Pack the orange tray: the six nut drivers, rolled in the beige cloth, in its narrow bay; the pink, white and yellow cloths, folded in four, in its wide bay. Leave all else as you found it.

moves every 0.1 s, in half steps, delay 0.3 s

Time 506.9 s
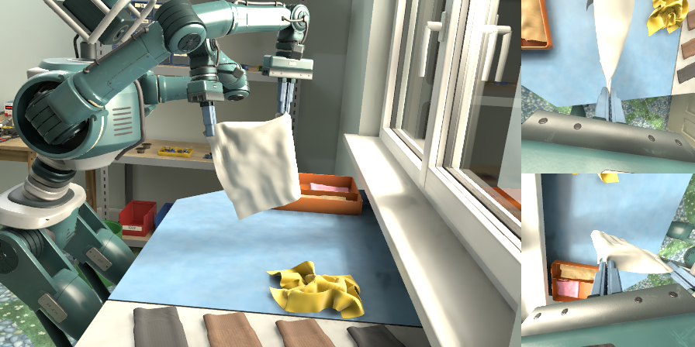C516 R520548551496600494407494464002e464501507 L477565555518596480469486406002e486539633

R513514530503522498500e506514528 L507484530511488514500e486462518
R513512527503522498500 L508484527511490514500e485464517
R512512526503520498500 L508486527508490514500e485468517
R511512524503518498500e510524520 L508486527507490512500e487470515
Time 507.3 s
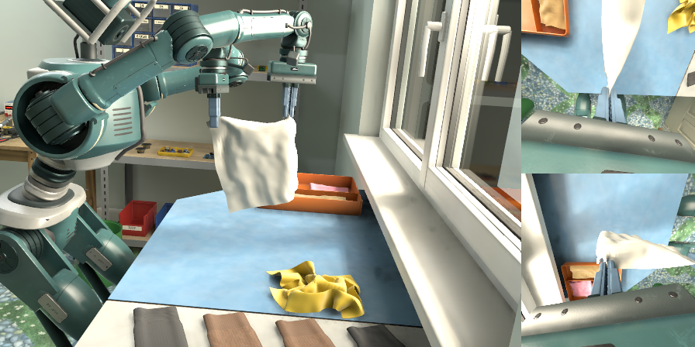C516 R523552559498600497401497483002e467505513 L478561562506599490480491402002e483530638

R510510523502516499500 L508488524508492511500e487476512
R507510520502514499500 L507490520507494510500e490482507
L504494512e495490504
R501502504 L501498502501498502500e498496501
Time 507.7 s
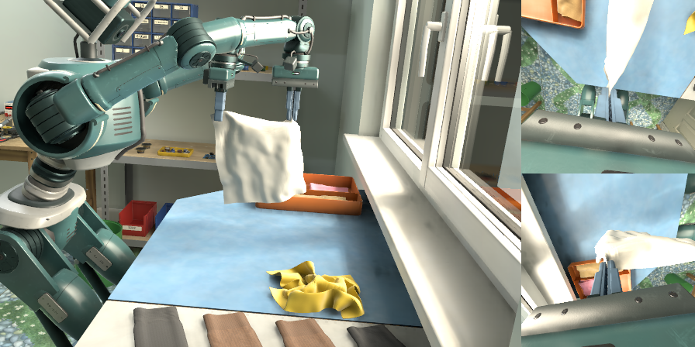C516 R526554565499600499400499499002e469509518 L480558568495600497489497401002e479522642

hold
hold
L500500500
hold
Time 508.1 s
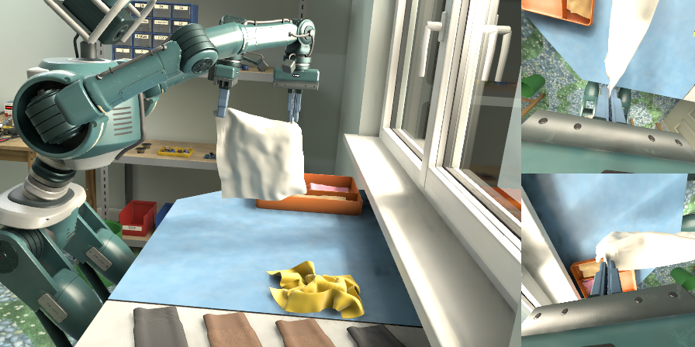C516 R527556568500600500400500507002e469511521 L481556572490599501492500400002e478520643

hold
hold
R502500499500502500500
hold
